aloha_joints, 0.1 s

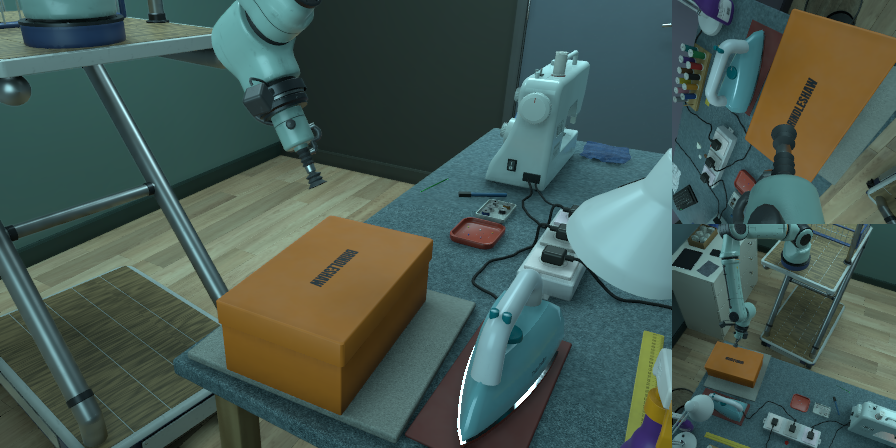R joints 29 62 39 99 66 -27 -48, 872 -79 219, 54 -1 -84, -57 -74 -36, 40. Camera 1312 -545 477, -60 68 -44, 75 66 0
[0.503, 1.089, 0.677, 1.725, 1.159, -0.465, -0.833, 1.00]

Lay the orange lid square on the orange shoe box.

[0.550, 1.084, 0.764, 1.828, 0.907, -0.584, -0.608, 1.00]
